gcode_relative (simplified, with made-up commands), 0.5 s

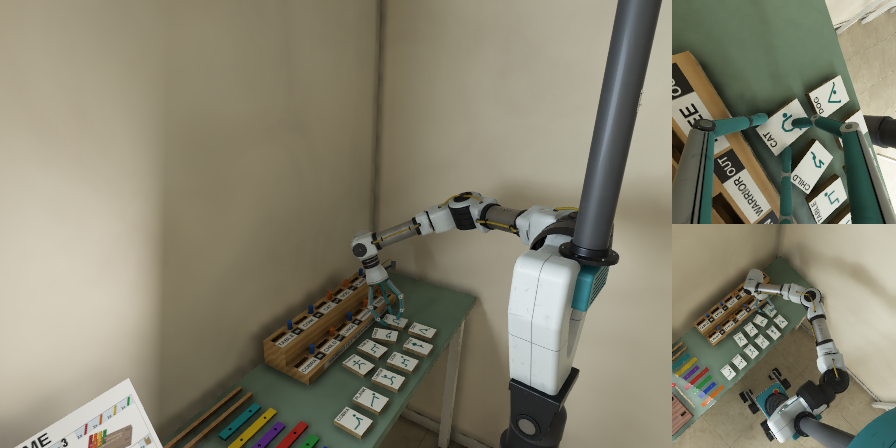R 567 -290 22, -41 -10 -91, -65 73 21, 48, tips 0 -35 199, 17 10 196, -29 22 199. Base. Camera -147 762 847, 64 -68 -35, -73 -68 0

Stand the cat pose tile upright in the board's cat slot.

G91 G1 X5.7 Y7.2 Z31.6 A1.1 B-8.6 C-0.1 S28.8
M100 (index) 0.6 1.2 0.6
M100 (middle) -2.0 -3.2 0.2
